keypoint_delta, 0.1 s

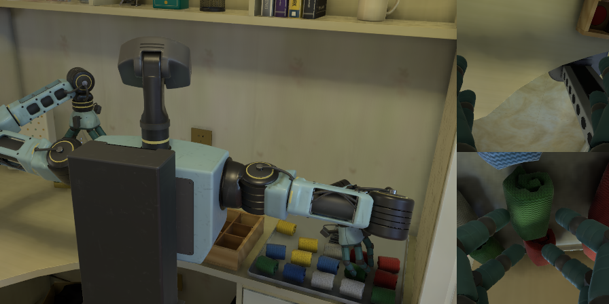R 398 758 1067, 36 91 -23, 54 0 84, 39, tips 19 -27 130, 19 27 131, -19 16 128, -19 -16 128. L -416 519 1284, 0 100 0, 97 0 -26, 112, tips 19 66 131, 19 -66 131, -19 -66 131, -19 66 131. Base. Camera 808, 1 37 93, 100 -3 0

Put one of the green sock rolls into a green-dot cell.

R500500500509500515490500485t500509498i500486497m500497500r500503499 L500500500500500500500500500 B500500500
